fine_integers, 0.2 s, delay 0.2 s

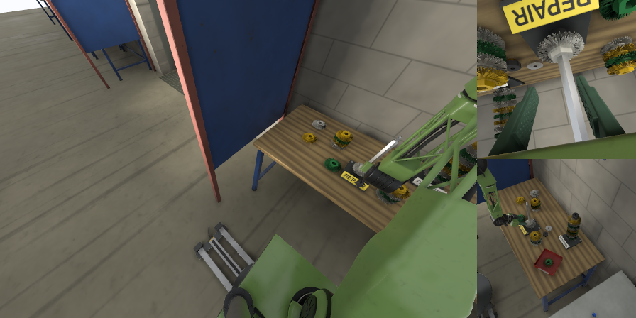R 754 34 138, 77 -4 -63, 5 100 0, 54. Base. Camera -6 244 801, 44 40 -81, 67 -74 0
75402,3381,13766,565,22535,-274,5394,0,0,0

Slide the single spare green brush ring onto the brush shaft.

75481,12924,10001,-2240,22384,1077,5394,-9,-16,-1
